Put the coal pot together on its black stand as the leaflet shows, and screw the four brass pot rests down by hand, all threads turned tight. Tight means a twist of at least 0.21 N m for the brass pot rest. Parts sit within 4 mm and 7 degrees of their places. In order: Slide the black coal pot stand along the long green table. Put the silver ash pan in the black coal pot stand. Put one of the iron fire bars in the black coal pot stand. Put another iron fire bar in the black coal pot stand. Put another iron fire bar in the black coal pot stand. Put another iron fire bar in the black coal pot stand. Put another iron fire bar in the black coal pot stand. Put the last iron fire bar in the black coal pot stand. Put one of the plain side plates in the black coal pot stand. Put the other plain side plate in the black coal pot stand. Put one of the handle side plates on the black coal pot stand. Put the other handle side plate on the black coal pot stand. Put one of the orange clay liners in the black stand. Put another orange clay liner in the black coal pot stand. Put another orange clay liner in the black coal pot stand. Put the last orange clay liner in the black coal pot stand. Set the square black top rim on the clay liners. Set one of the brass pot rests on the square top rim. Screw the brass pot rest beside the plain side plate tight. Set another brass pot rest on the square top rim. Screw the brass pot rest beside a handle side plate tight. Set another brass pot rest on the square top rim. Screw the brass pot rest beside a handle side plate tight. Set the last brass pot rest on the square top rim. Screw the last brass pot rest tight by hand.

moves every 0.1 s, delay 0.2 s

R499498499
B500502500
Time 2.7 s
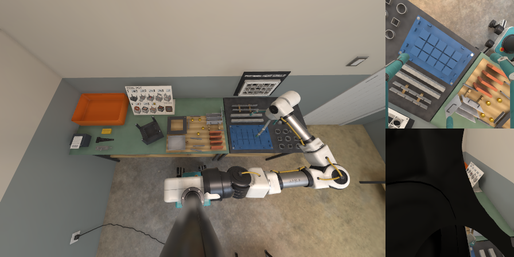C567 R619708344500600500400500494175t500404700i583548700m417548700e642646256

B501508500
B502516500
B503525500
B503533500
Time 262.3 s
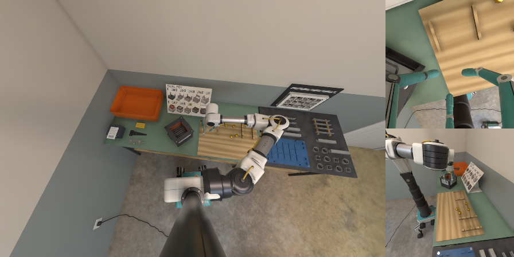C567 R533751350496600493556496417049t500470699i526516699m472516699e616660315

R574517502502510498500t500509498i489493497m511494497
R574518502502510498500t500499500i500500501m500500501
R574519502502510498500t500498501i503502501m499501501
R574520502503510498500
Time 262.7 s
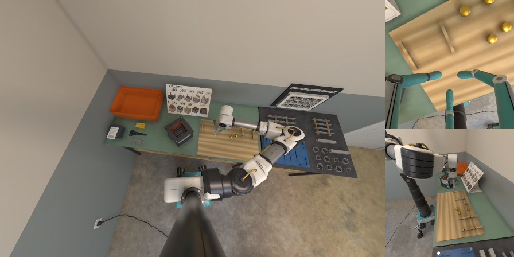C567 R557757351496600495546497411034t500476698i519511698m480512698e629661299

R573521502503510498500
R573523502502510498500
R570525502502510498500
R564527502502509498500
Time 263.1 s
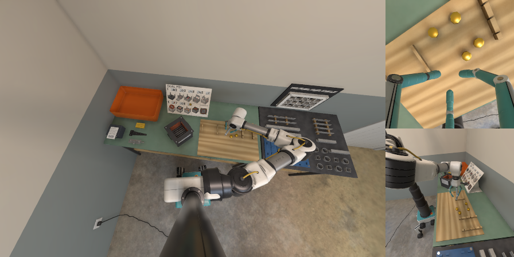C567 R581764352498600498536499407042t500473699i524514700m476514699e636660285

R555527501502508498500e505499486
R539524500
R524518500501503499500
R511511500
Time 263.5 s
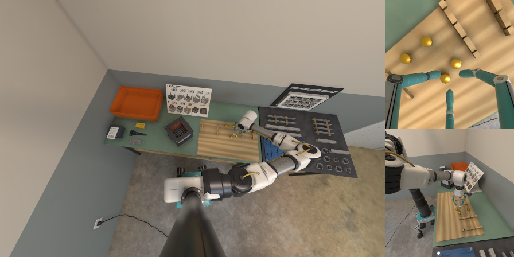C567 R600773353499600499527500404042t500473699i524514700m477514699e637660279

hold
hold
hold
hold
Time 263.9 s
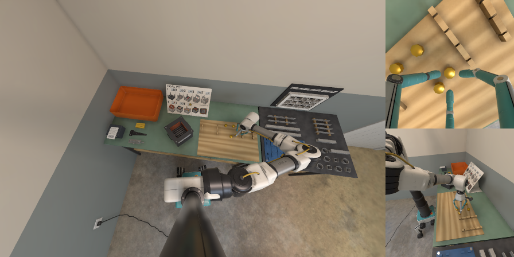C567 R603776353499600500526500403042t500473699i524514700m477514699e637661279

R498502499500504499500
R498506499500508499500
R499513499500513500500
R499518499500517500500
R499521499500515500500
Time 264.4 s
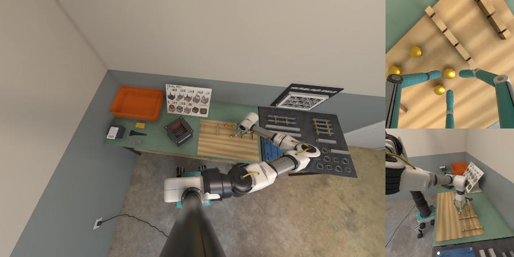C567 R603778353500600500519500402042t500473699i524514700m477514699e637661280

R499522499501510500500
R499519499501505500500
R499516499
R499510499
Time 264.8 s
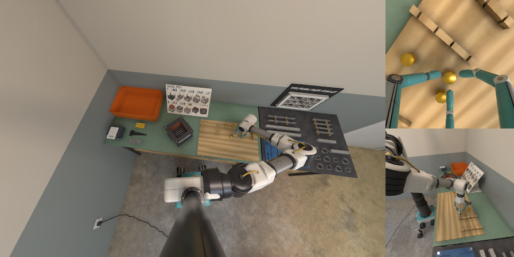C567 R603786353500600500505500400042t500473699i524514700m477514699e636664282

R499505499
hold
Rt500503500i498498500m502498500
Rt500505500i496497500m504497500
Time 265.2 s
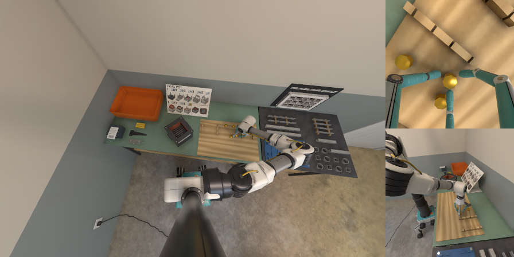C567 R603788353500600500505500400042t500473699i524514700m477514699e635665283

R499499499t500505500i496498500m504497500
Rt500505500i496498500m504498500
Rt500505500i496498500m504498500
Rt500505500i496498500m504498500
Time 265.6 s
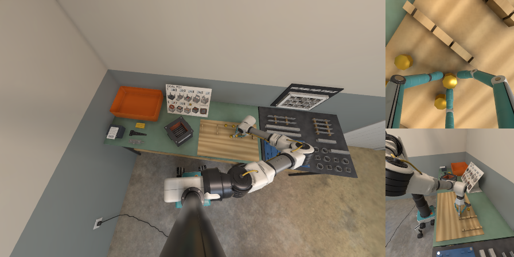C567 R603789353500600500505500400031t500479699i520511699m481511699e635665283

Rt500499500i496498500m501500500
Rt500503499i496498499m504497499
Rt500508497i491494496m510494496
Rt500510497i489494496m512493496
hold
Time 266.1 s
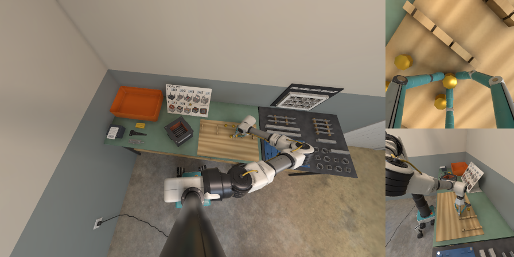C567 R603789353500600500505500400026t500481699i517510699m483510700e635665283

hold
R499491499i490493496
R498483499
R494470500
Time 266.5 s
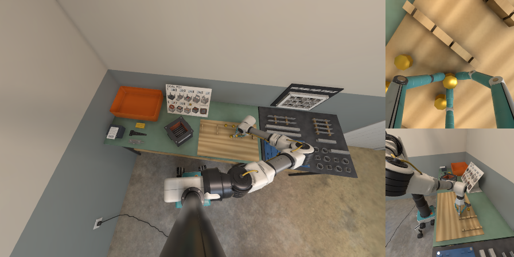C567 R603788353500600500505500400025t500482699i516510699m483510699e635665283

R488461502500498500500
R473454506500494500500
R457452509499490500500t500510497i487493495m513492495
R443454513499488500500t500511497i486492495m515491495e491495524
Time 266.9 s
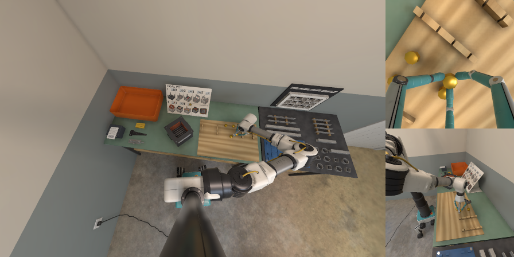C567 R600778354500600500507500400025t500482699i517509699m483510699e636662281

R435458514500486499500t500512496i485491494m516491494e487496532
R432463515500486499500e483496538
R430466515500485500500i485491495e479496542
R429469515500485500500t500511497m515490494
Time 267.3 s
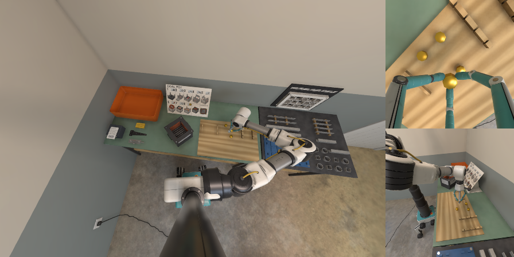C567 R580764359500600500521500402024t500483699i516509699m484510699e633661290

R428471516500484500500
R427473515500484500500
R427474516500484500500
R427475516500485500500e460494547
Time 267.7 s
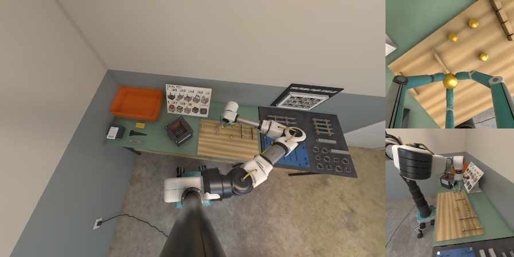C567 R558755365500600500538500408024t500483699i516509699m484509699e624660306

R427476516500485501500e456493546
R426477516500484501500e453492544
R426479516500484500500
R425480516500484500500
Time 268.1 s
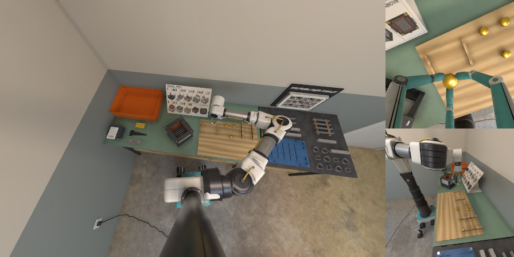C567 R534747370500600500554500416024t500483699i516509699m483509699e610658321

R425481516500484500500
R424482516501484501500
R424484516501484501500e437493530
R424487516501484500500
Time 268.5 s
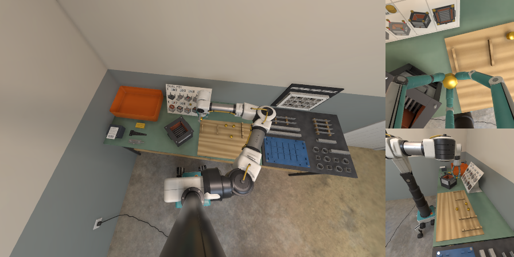C567 R511741376500600499568500427024t500483699i516509699m483509699e591656334

R425489516501484500500
R429493515501484500500
R435497514501486501500
R451503509500489501500
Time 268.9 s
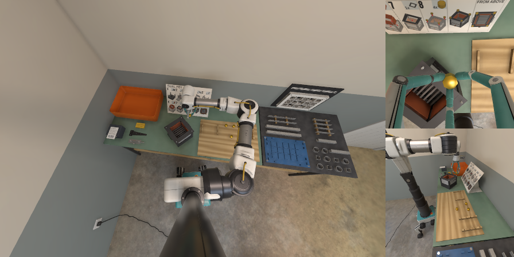C567 R487738382500600500580500440024t500483699i516509699m484509699e569655343

R468507505
R484506502501496500500
hold
hold
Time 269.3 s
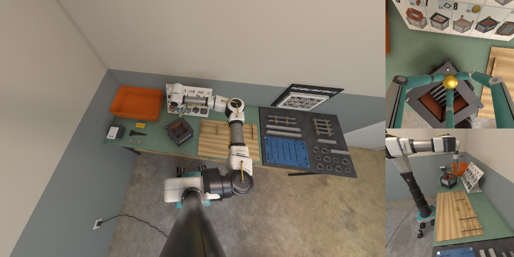C567 R475740385500600499586500449024t500483699i516509699m484509699e557657345

R499499499
hold
R499499499
R499502499
R499508499500498500500
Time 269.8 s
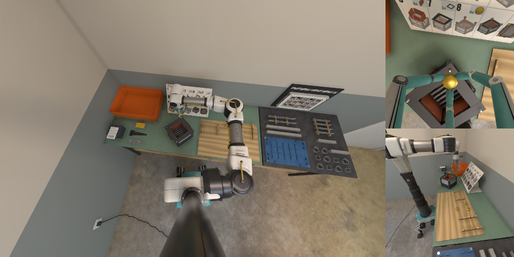C567 R474740385500600500586500449024t500483699i516509699m484509699e557657345

R499517499500496500500
R499526499500493500500e497513499
R499530499500493500500e496514499
R499527498500494500500
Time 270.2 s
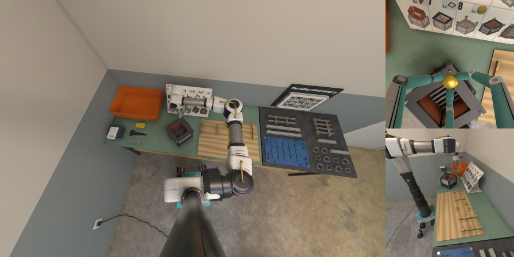C567 R474745385500600500588500453024t500483699i516509699m484509699e556660345

R499521498500496500500
R499515498
R499509499
hold
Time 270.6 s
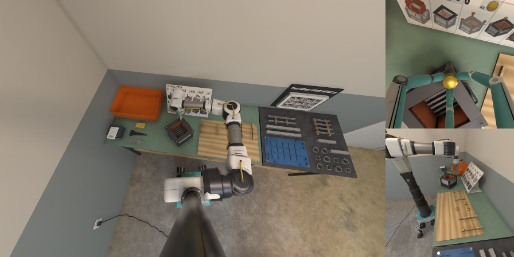C567 R474753385500600500591500457024t500483699i516509699m484509699e555664344

hold
R499500499
hold
hold
R499500499500524500500
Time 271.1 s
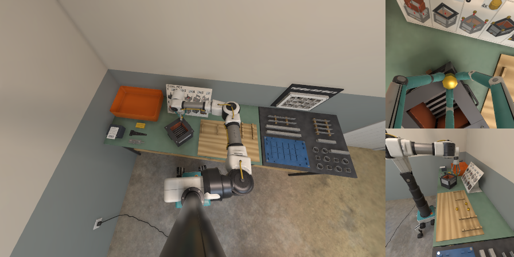C567 R474754385500600500591500458024t500482699i516509699m484509699e555664344

R499500499500549500500
R499500500500569500500e501505499
R499500500500576500500
R499500500500579500500
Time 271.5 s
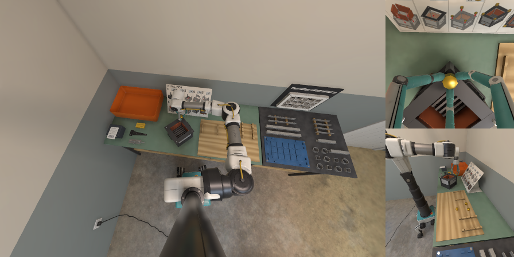C567 R474755385500600500566500425024t500483699i516509699m484510699e555665344

R499500499500579500500e501507499
R499499499500579500500
R499499499500579500500
R499499499500580500500e500507499
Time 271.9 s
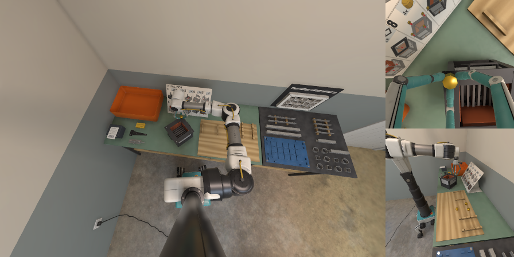C567 R474755385500600500484500401024t500483699i517509699m484510699e555667344

R499499499500580500500t500511497i484491494m513489495
R499499499500580500500
R499499499500579500500e499508499
R499499499500579500500
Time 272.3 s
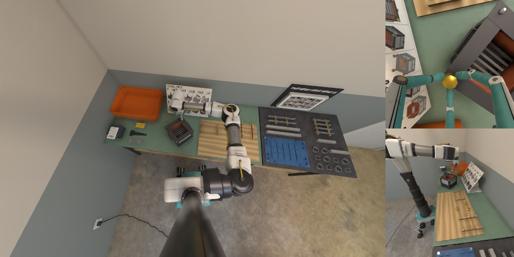C567 R474755385500600500413500451024t500482699i517508699m484509699e556670343

R499499499500579500500
R499499499500580500500e498510499
R499499499500580500500
R499499499500580500500
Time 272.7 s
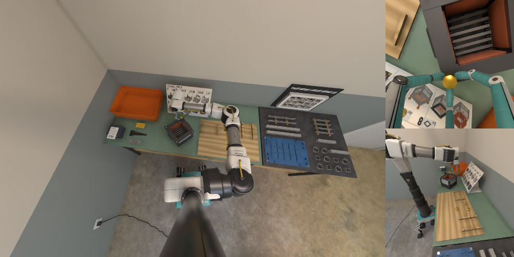C567 R474755385500600500407500536024t500482699i517508699m484509699e556673343

R499499499500579500500e498511498
R499499499500579500500
R499499499500579500500
R499499499500579500500i485493494m513490495e498512497
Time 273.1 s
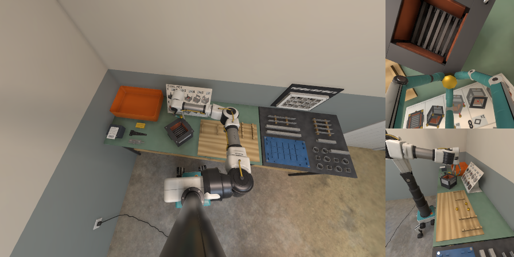C567 R474755385500600500470500595024t500482699i516508699m484509699e555676342

R499499499500580500500
R499499499500580500500
R499499499500580500500e497513496
R499499499500579500500
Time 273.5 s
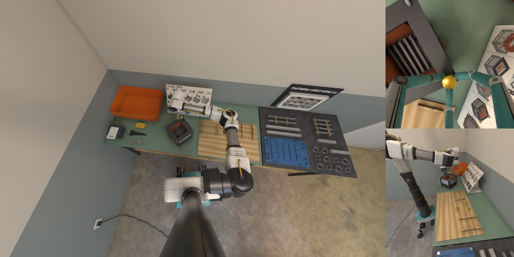C567 R474755385500600500555500583024t500482699i516509698m483508699e555681341

R499499499500575500500t500509497i490494496m510493496
R499499499500556500500t500503499i496498499m504497499
R499499499500535500500t500499500i501500500m499500500
Rt500499500m499500500
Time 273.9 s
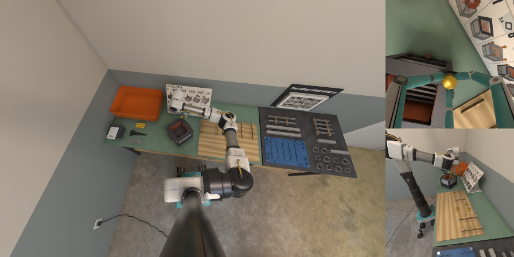C567 R474755385500600500599500516025t500482699i516509699m483509699e554686339

Rt500498500i501501500m499500500
Rt500498500i502501500m498500500
Rt500496500i503502500m497501500
Rt500497500i502501500
